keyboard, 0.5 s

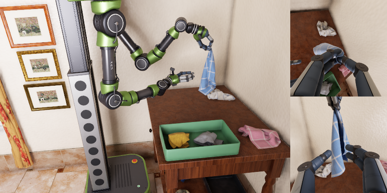R 268 502 1342, 97 -18 19, 20 0 -98, 34, tips 0 -26 146, 12 25 147, -12 25 147. L 381 339 1362, 55 81 21, 80 -44 -40, 0, tips 0 3 144, 12 -3 147, -12 0 145. Base. Camera 1542, -2 43 90, 100 5 0

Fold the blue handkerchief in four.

-
